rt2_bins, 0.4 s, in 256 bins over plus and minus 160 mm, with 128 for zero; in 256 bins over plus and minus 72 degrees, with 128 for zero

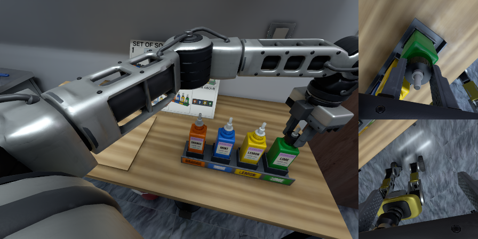R 310 -211 444, 0 0 -100, 0 -100 0, 110. L 513 -27 156, 0 0 -100, -69 -72 0, 34. Base. Head 37 42. Camera 107 50 469, 59 45 -67, 60 -80 0

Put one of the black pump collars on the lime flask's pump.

0 128 128 128 128 128 128 0 128 128 128 128 128 129 154 128 128 128 128 128
